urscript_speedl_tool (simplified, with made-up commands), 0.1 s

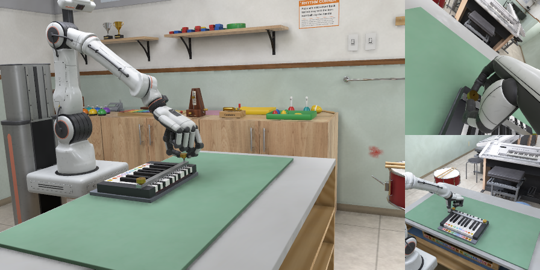R -78 315 1348, 1 100 0, 90 -1 -44, 10, tips 25 44 154, 25 86 156, 9 64 89, -15 61 79, -31 59 72. Base. Camera 387, -1 17 99, 100 4 0

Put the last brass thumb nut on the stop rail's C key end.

speedl(in_tool([-0.003, 0.006, 0.019, 0.04, 0.00, -0.04]), a=5)
rq_move(255)
set_thumb([0.000, 0.000, 0.000])
set_index([0.000, 0.000, 0.000])
set_middle([0.000, 0.000, 0.000])
set_ring([0.000, 0.000, 0.000])
set_little([0.000, 0.000, 0.000])
set_base([0.000, 0.000, 0.00])
